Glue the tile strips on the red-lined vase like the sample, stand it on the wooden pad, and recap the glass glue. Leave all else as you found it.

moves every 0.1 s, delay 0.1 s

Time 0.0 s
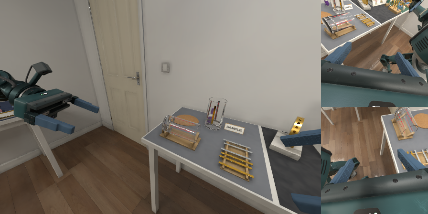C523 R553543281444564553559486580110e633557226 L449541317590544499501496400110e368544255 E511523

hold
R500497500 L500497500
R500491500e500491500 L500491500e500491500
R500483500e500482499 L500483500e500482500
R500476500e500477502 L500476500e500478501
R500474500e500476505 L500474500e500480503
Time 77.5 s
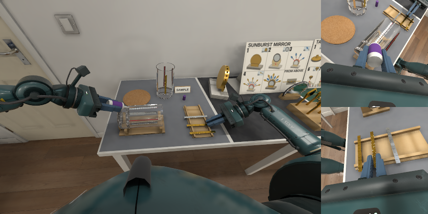C545 R555610327418558494493500600009e618580258 L459575324565564540553500415031e369533249 E492545

R481466501 L483485478
R473462501 L481485471
R468462501 L483487470
R465463502e490502522 L488491476
R463466502e486504526 L492494485
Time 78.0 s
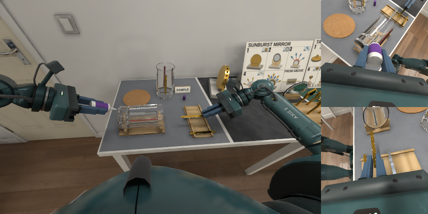C545 R542592328419558494493499600009e616579267 L450568312565564541553501415031e365535232 E492545

R459470502e482504529 L496497493
R456476503499501501500
R453483503 L500500500
R451490504
R450495504
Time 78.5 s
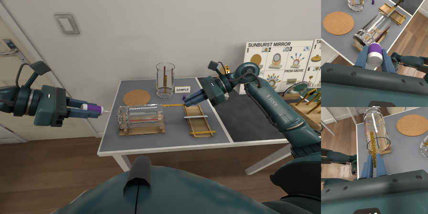C545 R519579330418558494493500600009e604581283 L449567309565565540553500415031e365535229 E492545

R450499504
R452503503
R457506502
R469507501
R480507500
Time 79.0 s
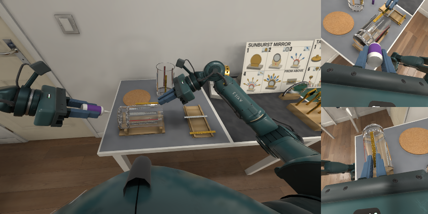C545 R494579331418558494493500600009e589584293 L449567309565565540553500415031e365535229 E492545

R491505500
hold
hold
hold
R500506500500498500500
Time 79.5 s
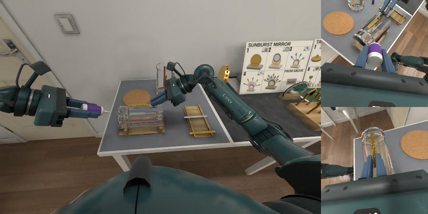C545 R490581331418557495493500600009e587585293 L449567309565564540553500415031e365535230 E492545

R499512500500497500500
R499513500500497500500
R500509500
R500505500
R500502500
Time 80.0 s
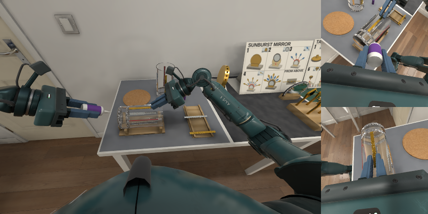C545 R490586331418557492490500599009e587586292 L449567309565564540553500415031e365535230 E492545

hold
hold
R500502500500500499511
hold
hold
hold
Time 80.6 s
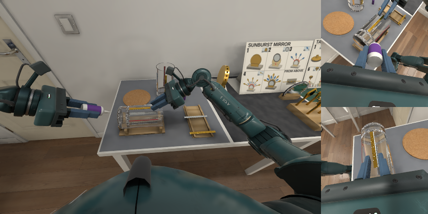C545 R490586331419557492490500599020e587586293 L449567309565564540553500415031e365535230 E492545

R502498500e499502499
R505492500
R513490496499501500500
R527495489497501500500
R536506483495501500500
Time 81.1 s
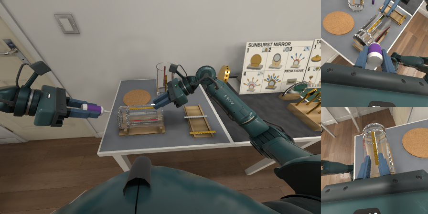C545 R496583329419558491491502600020e591586290 L449567309565564540553500415031e365535229 E492545

R538517480494501499500
R528529481495501499500
R512539485496501499500
R494537490496501500500
R481525494
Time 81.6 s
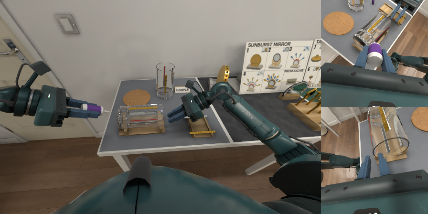C545 R506598320419557488493511599020e601589276 L449567309565565540553500415031e364535229 E492545

R476511497
R478503498
R486501499
R494500499
hold
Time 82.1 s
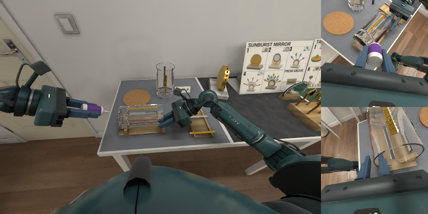C545 R497601319419557488493511599020e596592279 L449567309565564540553500415031e365535229 E492545

hold
R500500500500500500496
hold
R500500500500500500496
R500500500500500500496
hold
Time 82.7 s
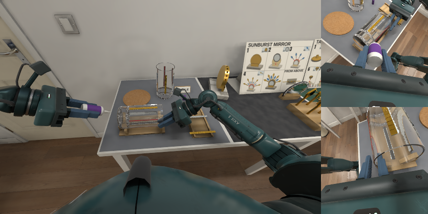C545 R497601319419557488493511599012e596592279 L449567309565564540553500415031e365535230 E492545

R500500500500500500497
hold
R500500500500500500497
hold
hold
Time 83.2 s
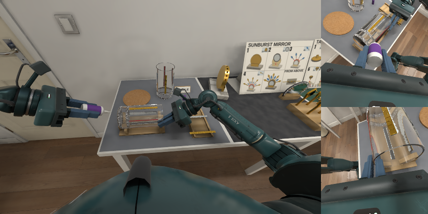C545 R497601319419557488493511599006e596592279 L449567309565564540553500415031e365535229 E492545

R500499500498501500500
R500498500496501500500
R500496500492500499500
R500493500487500499500
R500492500483501499500
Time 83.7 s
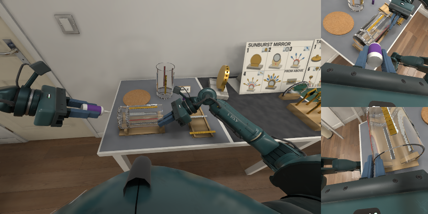C545 R497599319419556481493523597006e594591281 L449567309565565540553500415031e365535229 E492545

R500492501482501499500
R500492502482500499500
R499492502482500499500
R499492502481501499500
R499492502481501499500e488500508
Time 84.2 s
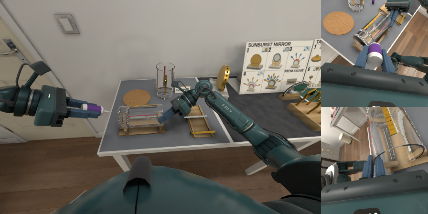C545 R497595320421548463494555583006e589590287 L449567309565565540553500415031e365535229 E492545

R500493503482500499500e488500508
R500493504482500499500e489499508
R500493504481500499500
R499494504481501499500
R499495504482500499500
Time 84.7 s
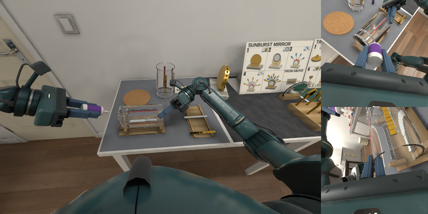C545 R497592322422534448496581559006e583589291 L449567309565565540553500415031e365535229 E492545

R499496504483500499500
R499497504485500499500
R500498502489500499500
R500499501494500499514
R500499500497500500500
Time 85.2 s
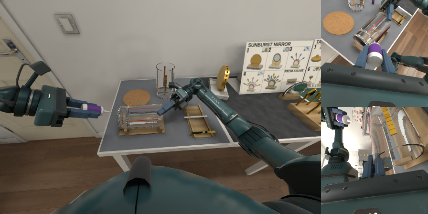C545 R497590324422523442498592539011e580589294 L449567309565565540553500415031e365535229 E492545

hold
R500501500
hold
hold
hold
R508500500
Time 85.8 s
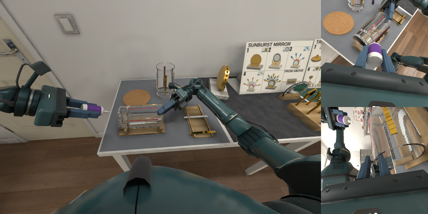C545 R497590324422522441497592538020e579589294 L449567309565564540553500415031e365535229 E492545

R518500501501500500506
R529499503505500500500
R534499505510500500500
R530499505514500501500
R523499505517500501500
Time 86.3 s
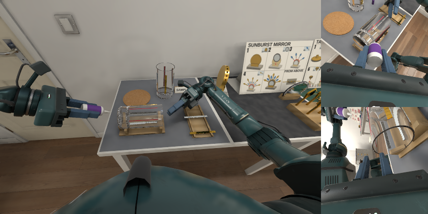C545 R510590326422529445497587550026e589587291 L449567309565564540553500415031e365535229 E492545

R518498506519500501500
R516498506519500501500 L501500500
R516499506519500501500 L506501503
R516499506518500501500 L513502506
R517499507519500501500 L522503512
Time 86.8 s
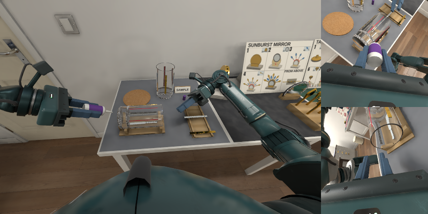C545 R520589329421544458496564576026e597584288 L452567310565565540553500415031e365535233 E492545

R518499507519499501500 L531505516e508489539
R519501507518499501500 L538506518e513485546
R520503508518500502500 L541506520
R522505509519500502500 L542506521
R526507510519500501500 L542506520
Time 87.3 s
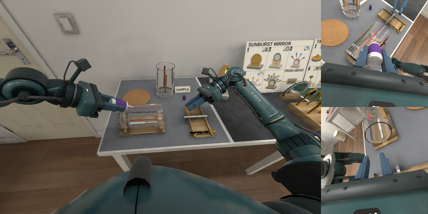C545 R530590333420554475493534594026e605581282 L471570320565565540552500415031e373528257 E492545

R532514512518500501500 L540507518
R537520514517500501500 L536509516
R538525514515500501500 L525511510
R536525513512500501500e505503485 L514510504
R528521510509500500500 L506506500
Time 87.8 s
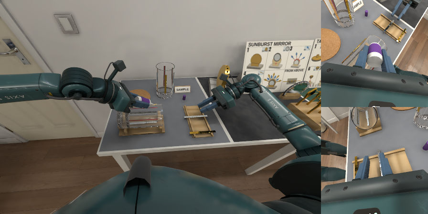C545 R549600340418557492493505600026e611582273 L487575326565564540553499415031e383528274 E492545

R519515506506500500500 L502502500
R509508503
hold
hold
R500500500
R500501500500500500496
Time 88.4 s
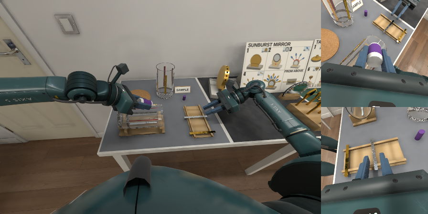C545 R554605342418558495493500600026e611582271 L488576326565564540553499415031e384529274 E492545

R500504499 L500503500
R500508498500500500496 L499506500
R500512498500500500496 L499507499
R500514498500499500495 L498506499
R500513499 L493504499
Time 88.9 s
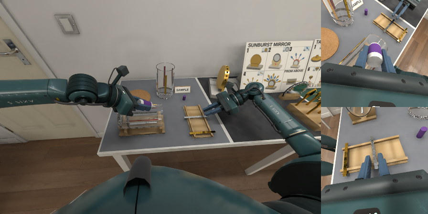C545 R554609341418558494493500600016e611584270 L487578326565564540553499415031e384530274 E492545

R500510500500500500496 L486503499
R500505500 L480502498e489496485
R500501500500500500497 L477502498
L476502498
R500500500500500499497 L476502498
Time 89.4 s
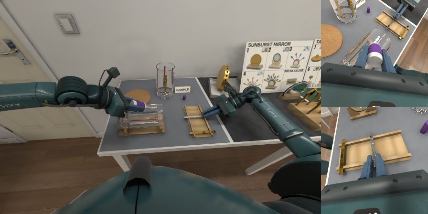C545 R554612341418557494492500600009e610584270 L479578325566563541553500415031e377530266 E492545

L475502498
R500500500500500500500 L475502498
L476502498
L476502498
L478502498
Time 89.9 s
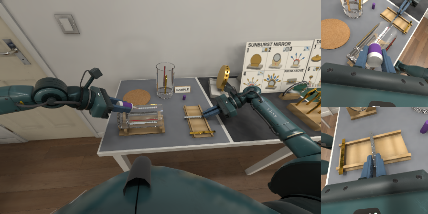C545 R554612341419558494492500600009e610584270 L466578324566563541553500415031e371532255 E492545

L482501499
L489498500
L496495500
L499494500
L500497500
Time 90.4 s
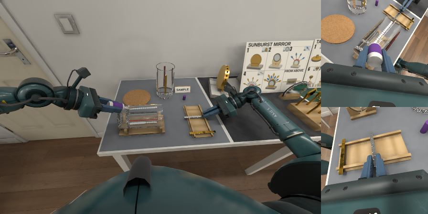C545 R554612341419558494492500600009e610584270 L460577324565564540553500415031e370533251 E492545

hold
hold
R500493500 L497495499
R498484499 L493489497
R490473498 L487485488
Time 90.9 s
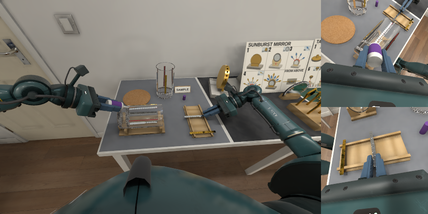C545 R554609341419558494493500600009e611583270 L459574323565564540553500415031e369533249 E492545

R481467496 L483484478
R473463495 L482484472
R468462494 L483487471
R465463494501500500500 L487491477
R463465493 L491494484
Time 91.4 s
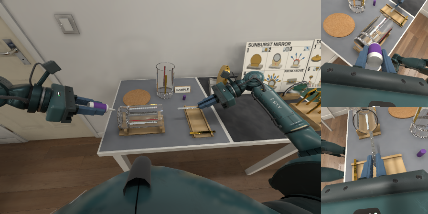C545 R539589338419558495493499600009e611580275 L450567311565564541553500415031e365535232 E492545

R460471493 L496497492
R456477493
R453484492e478507519
R451489491
R451495491
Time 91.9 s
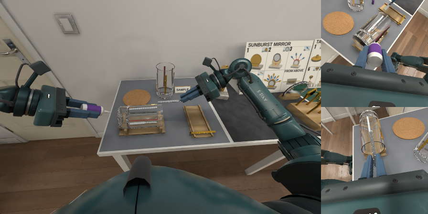C545 R516578334419558495492499600009e601582285 L449567309565564540553500415031e365535229 E492545

R450499491
R453503493
R458505494
R468507496
R480507498
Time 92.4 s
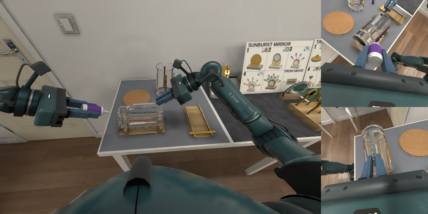C545 R492580330419558495492498600009e588585293 L449567309565565540553500415031e365535229 E492545

R491504500
hold
R500500500
hold
R500501500
R501507501500500501500
R502512502
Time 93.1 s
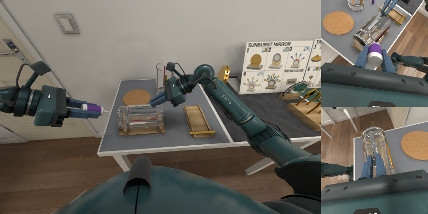C545 R490581330419558495492498600009e586586292 L449567309565564540553500415031e365535229 E492545

R502512501
R501509500
R500505500
hold
hold
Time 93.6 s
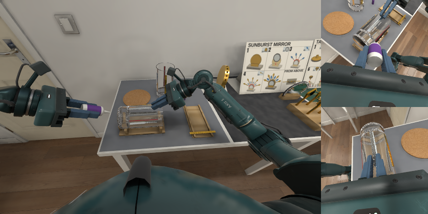C545 R490586331418557495492498600009e587588291 L449567309565564540553500415031e365535229 E492545

R500502500500500500511
hold
hold
hold
hold
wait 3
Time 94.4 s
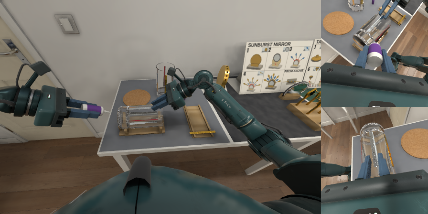C545 R491586331418557495492498600020e587588291 L449567309565564540553500415031e365535229 E492545

R501498500
R504491500
R514489497499500499500
R527495490496500499500e518498489
R536507484494500499500
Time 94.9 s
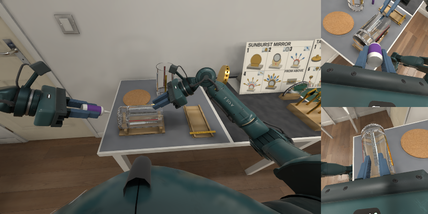C545 R495583330419558494493499600020e591587289 L449567309565564540553500415031e365535229 E492545

R538519480494500499500
R527530481494500500500
R510539486494500500500
R493537491
R481524494498500499500
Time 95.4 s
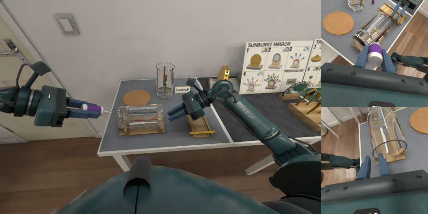C545 R507597321419557488493510599020e600590276 L449567309565564540553500415031e364535229 E492545

R476511496
R478504498
R485501499
hold
hold
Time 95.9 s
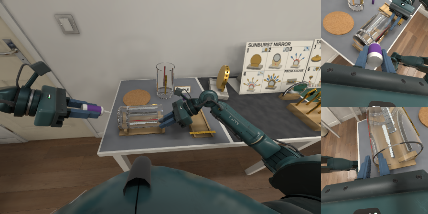C545 R497601319419558488493511599020e595593278 L449567309565564540553500415031e365535229 E492545

hold
R500500500500500500496
hold
R500500500500500500496
hold
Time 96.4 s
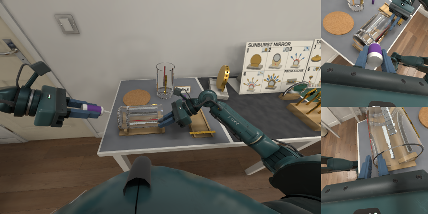C545 R497601319419558488493511599012e595593278 L449567309565564540553500415031e365535229 E492545

R500500500500500500497
hold
R500500501500500500497
hold
hold
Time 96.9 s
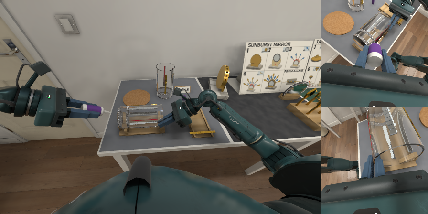C545 R497601319419557487493511599006e595593279 L449567309565564540553500415031e365535229 E492545

R500500501500501500500
R500499501498501500500
R500498501496501500500
R500496501491501500500
R500494501486501499500
R500492501483501499500
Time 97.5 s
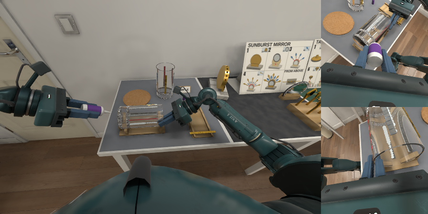C545 R498599319420556481493523597006e593592281 L449567309565564540553500415031e365535230 E492545

R499492502481501499500
R499492502480501499500
R499492503481501499500
R499492503481501499505e488500509
R500492504481501499500
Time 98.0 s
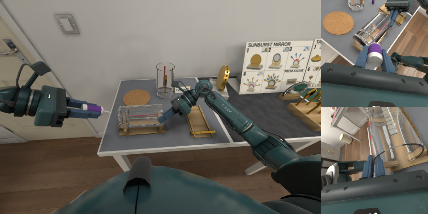C545 R497595320421548462494556583006e588591287 L449567309565564540553500415031e365535229 E492545

R500493504481501499500
R499493504481501499500
R499494504481501499500
R499494505482500499500
R499495505482500499500
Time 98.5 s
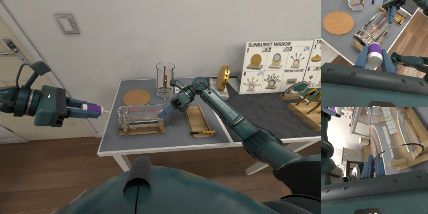C545 R497592322422533448496581558006e582590291 L449567309565564540553500415031e365535229 E492545

R500496505482500498500
R500497504484500499500
R499498503489500499500
R499499502494500499514
hold
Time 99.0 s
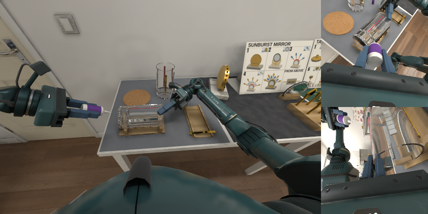C545 R497590325422522441498593537006e578589294 L449567309565564540553500415031e365535229 E492545

R500500500499500500500
hold
hold
hold
hold
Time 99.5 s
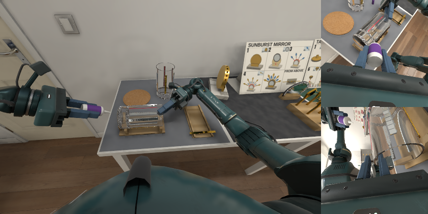C545 R497590325422521441498593536020e578589294 L449567309565564540553500415031e365535229 E492545

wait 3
R508500500
R518500501501500500506
R529500501505501500500
R535499500509500500500
R531499499514500501500
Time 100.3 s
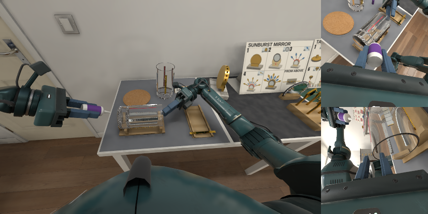C545 R506590325422524443498591541026e586588291 L449567309565564540553500415031e365535229 E492545

R523499498518500501500
R518499497519500501500
R516498497519499501500 L501500501
R516499498519499501500e515499488 L506501503
R517498498519500502500 L513502507
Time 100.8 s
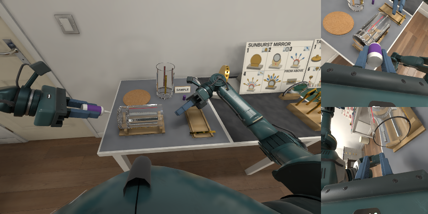C545 R517589324421540453496573568026e596586286 L449567309565564540553500415031e365535231 E492545

R518499498519500501500 L523503512e505490529
R518500498519500501500 L531504516e508486538
R519501498519500501500 L537505519
R520502497519500501500 L541506521
R523504497519499501500 L542506522
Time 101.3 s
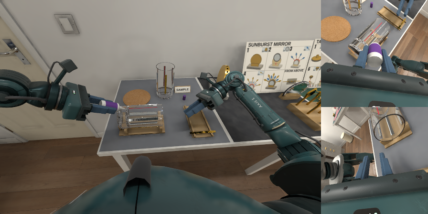C545 R527589323420552470495544590026e607584276 L464569316565565540552500415031e370528252 E492545

R526508496519499502500 L542506521
R532514496518500502500 L539508519
R537520494517500501500 L535509515
R539525494515500501500 L526510509
R537526494512500501500 L515509504
